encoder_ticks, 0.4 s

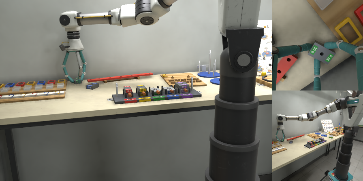R joints 55 35 -43 50 53 -89 54, 665 -485 15, 0 0 -100, 63 -78 -1, 32, tips 0 -20 199, 21 11 199, -21 11 199. Torso joints 418. Base. Camera 160 837 342, 16 -95 -27, -99 -15 -3
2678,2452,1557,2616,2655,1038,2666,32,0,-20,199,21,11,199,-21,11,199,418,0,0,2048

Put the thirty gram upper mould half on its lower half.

2681,2465,1565,2651,2657,1010,2680,17,0,-12,196,4,5,194,-4,4,194,418,0,0,2048
